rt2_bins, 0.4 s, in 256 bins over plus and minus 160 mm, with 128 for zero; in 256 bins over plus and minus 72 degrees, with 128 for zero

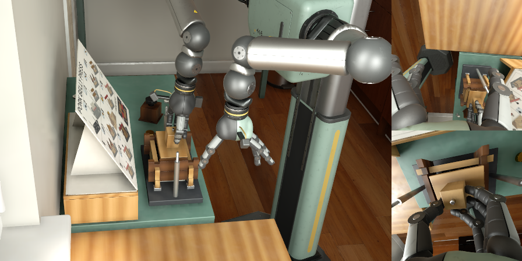R 451 48 156, 10 -2 -99, -35 -93 -1, 35, tips 0 -27 145, 23 22 146, 0 25 146, -23 -8 140. L 413 310 223, 0 0 -100, 96 -27 0, 126, tips 0 76 145, 23 -102 129, 0 -74 147, -23 -102 129. Base. Camera 1033 1304 1078, -38 -74 -55, -91 42 6

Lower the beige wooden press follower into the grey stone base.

0 129 127 131 128 128 128 216 128 128 128 128 128 128 128 128 128 128 128 128 128 128 128 128 128 128 0 128 128 128 128 128 128 128 128 128 128 128 128 128 128 128
